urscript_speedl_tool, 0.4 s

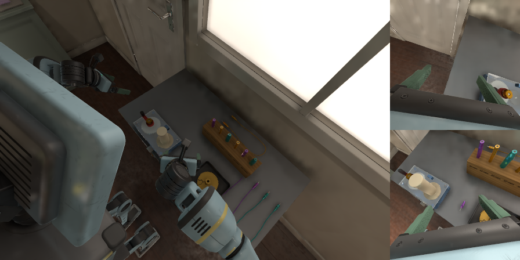R -38 638 209, 5 80 60, 100 1 -10, 107. L -338 644 545, 40 81 44, 74 0 -68, 108. Base. Camera 1574, 1 90 44, 100 -2 0

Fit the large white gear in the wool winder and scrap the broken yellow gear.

speedl(in_tool([-0.034, 0.061, -0.017, -0.07, -0.02, 0.09]), a=5) # right
rq_move(0) # right
speedl(in_tool([0.000, 0.000, 0.000, 0.00, 0.00, 0.00]), a=5) # left
rq_move(5) # left
set_base([0.000, 0.000, 0.000])
